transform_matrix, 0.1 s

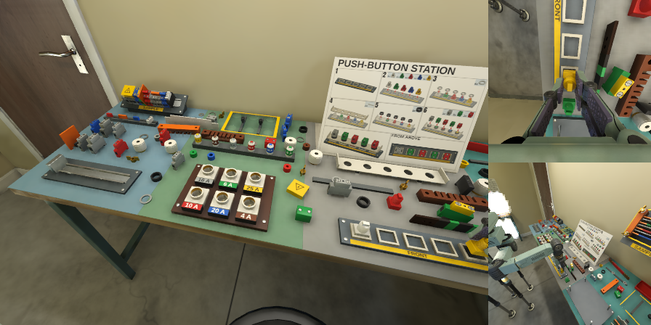R 613 -353 66, 0 1 -100, 97 24 0, 20. Base. Camera 232 31 483, 67 27 -69, 38 -93 0
matrix: -0.235 0.972 0.001 0.613 0.972 0.235 0.010 -0.353 0.009 0.004 -1.000 0.066; gripper: 0.020
base: 0.000 0.000 0.000

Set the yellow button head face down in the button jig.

matrix: -0.235 0.972 0.001 0.611 0.972 0.235 0.010 -0.354 0.009 0.004 -1.000 0.058; gripper: 0.014
